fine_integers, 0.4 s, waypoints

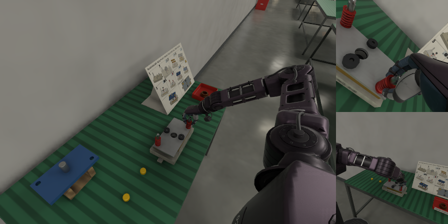R 343 -461 891, 0 0 -100, 100 -6 0, 19, tips 11 23 104, 20 55 105, 5 54 106, -8 36 47, -18 35 42. Base. Camera 226 103 1493, 28 -67 -69, -90 -43 5
34309,-46134,89061,-22812,-21532,-12,1894,1103,2308,10434,2028,5479,10510,518,5444,10558,-820,3602,4711,-1833,3483,4232,0,0,0

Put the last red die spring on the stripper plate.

34296,-46058,89034,-22801,-21524,1,2134,1097,2086,10434,2022,5687,10511,532,5653,10547,-826,3612,4703,-1811,3486,4222,10,-7,-3
